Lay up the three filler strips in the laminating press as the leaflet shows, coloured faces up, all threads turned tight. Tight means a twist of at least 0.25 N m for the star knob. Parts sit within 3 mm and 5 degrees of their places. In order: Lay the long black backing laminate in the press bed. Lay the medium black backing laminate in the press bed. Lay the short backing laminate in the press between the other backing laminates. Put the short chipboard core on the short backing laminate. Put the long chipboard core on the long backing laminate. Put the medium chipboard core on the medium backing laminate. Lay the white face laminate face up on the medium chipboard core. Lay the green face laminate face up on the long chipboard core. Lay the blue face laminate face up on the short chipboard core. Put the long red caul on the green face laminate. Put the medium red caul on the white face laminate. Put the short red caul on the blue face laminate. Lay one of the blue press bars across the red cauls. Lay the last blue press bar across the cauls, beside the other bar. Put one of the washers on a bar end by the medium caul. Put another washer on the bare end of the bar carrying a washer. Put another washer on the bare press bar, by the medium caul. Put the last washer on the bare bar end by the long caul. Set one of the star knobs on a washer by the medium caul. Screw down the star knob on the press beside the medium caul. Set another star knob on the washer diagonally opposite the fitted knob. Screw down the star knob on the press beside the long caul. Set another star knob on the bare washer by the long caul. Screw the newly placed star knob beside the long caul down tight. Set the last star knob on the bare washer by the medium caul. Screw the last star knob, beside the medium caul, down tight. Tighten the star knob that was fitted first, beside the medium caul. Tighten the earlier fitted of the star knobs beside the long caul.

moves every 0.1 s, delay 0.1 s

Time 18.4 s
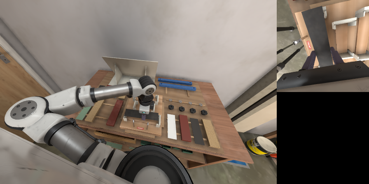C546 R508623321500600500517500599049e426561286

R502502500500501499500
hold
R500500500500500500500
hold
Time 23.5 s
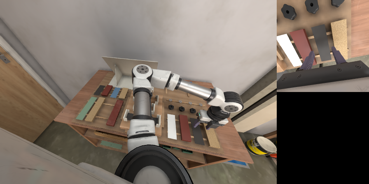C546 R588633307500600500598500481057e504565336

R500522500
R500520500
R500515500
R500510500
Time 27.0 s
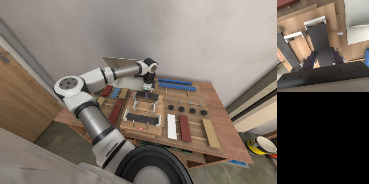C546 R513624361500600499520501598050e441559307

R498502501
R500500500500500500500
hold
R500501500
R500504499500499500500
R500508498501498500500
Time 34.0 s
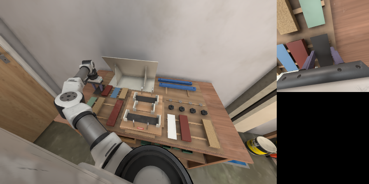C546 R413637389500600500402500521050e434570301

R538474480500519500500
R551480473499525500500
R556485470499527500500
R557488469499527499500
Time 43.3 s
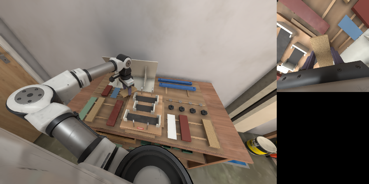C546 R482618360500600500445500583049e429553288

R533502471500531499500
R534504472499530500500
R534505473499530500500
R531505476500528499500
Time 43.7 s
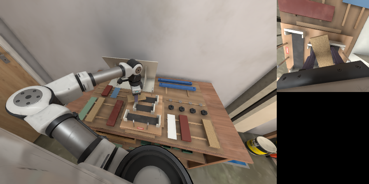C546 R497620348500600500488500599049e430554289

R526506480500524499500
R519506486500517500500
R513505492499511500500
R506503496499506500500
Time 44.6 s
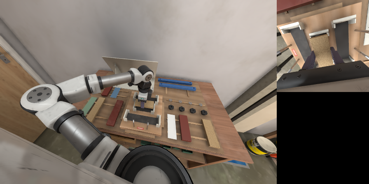C546 R506622341500600499518501598049e431556293

R500508500
R500512500501500500500
R501515500
R500516500
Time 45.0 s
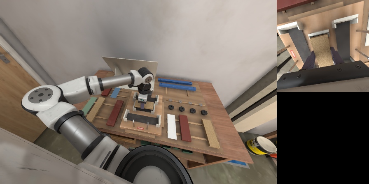C546 R506627342500600501518499598049e431558293

R500514499
R500511500
R500508500
R500505500
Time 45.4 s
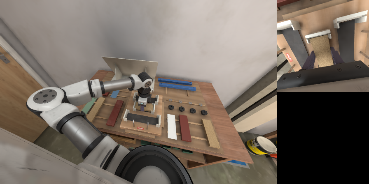C546 R506632341500600501518499598049e431561294

hold
hold
R500500500500500500513
R500500500499500500500
hold
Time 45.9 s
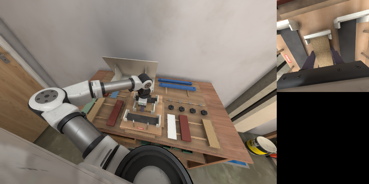C546 R506633341500600500518500598049e431561294

hold
hold
hold
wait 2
R500488500
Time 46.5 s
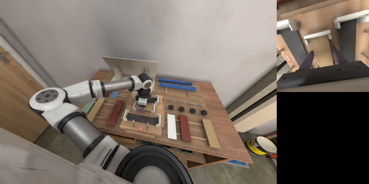C546 R506633341500600500518500598062e431561294

R498476500501499500500
R487470501501492500500
R474470502500484500500
R458480503499476500500
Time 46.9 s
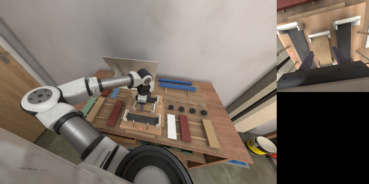C546 R502623342500600501510499600062e429555288

R446491505500471500500
R441498505500470500500
R441500505500469500500
R441502505500469501500
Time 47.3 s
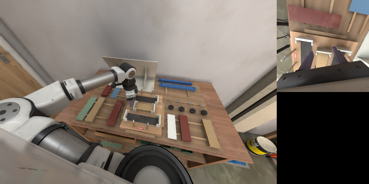C546 R479619343501600500468500595062e422554271

R441503505500469501500
R441504505500470500500
R441505505500470500500
R441506505500469500500
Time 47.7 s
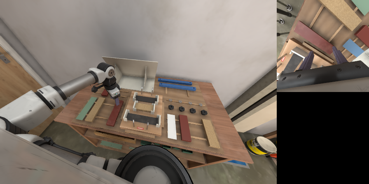C546 R453621345500600500428500570062e420554261

R442506505500470501500
R448507505500473501500
R455507504500476501500
R467506503500482500500
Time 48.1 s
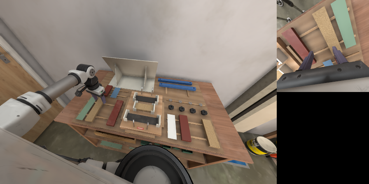C546 R429623346500600500406500533062e419556257

R480505501500489500500
R491503501501495501500
hold
R500500500500500500500
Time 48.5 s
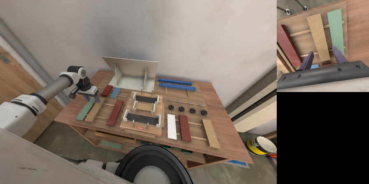C546 R421625347500600500402500518062e419556257

hold
R501502500
R503508499
R504516499
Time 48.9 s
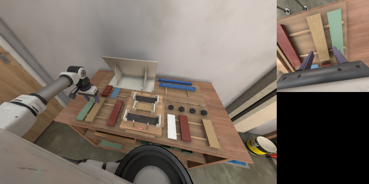C546 R422626346500600500402500518062e418557257

R504522499
R504525499
R502523499
R500519500
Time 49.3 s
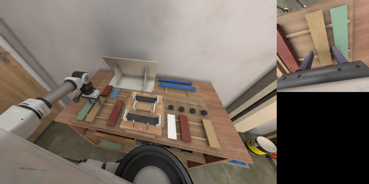C546 R423636346500600500402500518062e418562258

R500514500
R500510500
R500505500
hold
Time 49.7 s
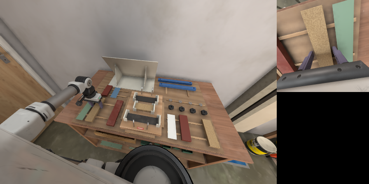C546 R423641346500600500402500518062e417564258

hold
R500500500499500500482
hold
hold
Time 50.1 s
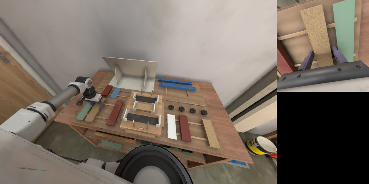C546 R423641346500600499402500518062e417564259

hold
hold
hold
hold
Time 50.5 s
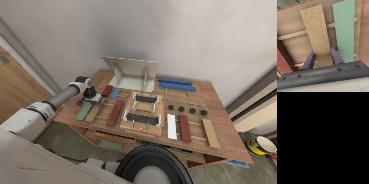C546 R423641346500600499402500518050e417564259

hold
R500491500
R501480499501501500500
R509469496501507500500e501488492
R520464492500515500500
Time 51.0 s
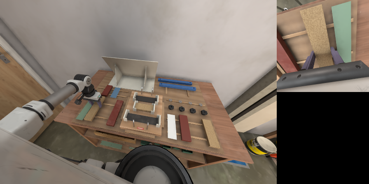C546 R425634345500600500403500523050e418561257

R537468487500523500500
R551475482500528500500
R558482480499531500500
R560487480499531500500
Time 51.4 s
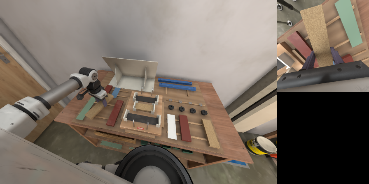C546 R445622339499600501419499559050e419554253

R561490480499531500500
R561492479499531499500
R562495480499531499500
R562497480500531499500
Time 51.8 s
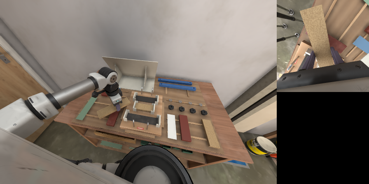C546 R472618330499600500454499589050e420552258

R562499481500532499500
R562502481500531499500
R557505483499528500500
R548507486499524500500
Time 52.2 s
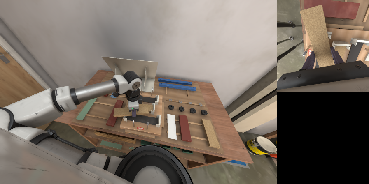C546 R498619323499600500499500600050e424551273

R534510490500518499500
R520510494500512499500
R509506497500506499500
hold
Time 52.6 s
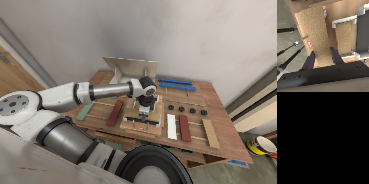C546 R508623320500600500518500598050e427553283

R500500500500500500500
hold
hold
R500504501
R501508501
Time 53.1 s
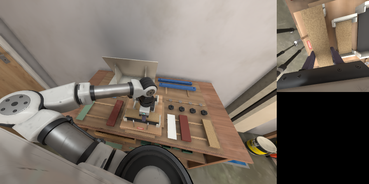C546 R508624320500600500518500598050e427553283

R501512500
R500514500
R500514500
R500513500
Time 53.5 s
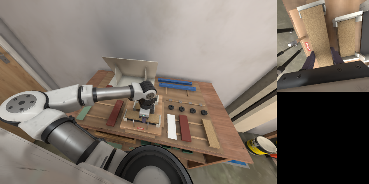C546 R508630320500600500518500598050e427556285

R500511500
R500508500
hold
hold
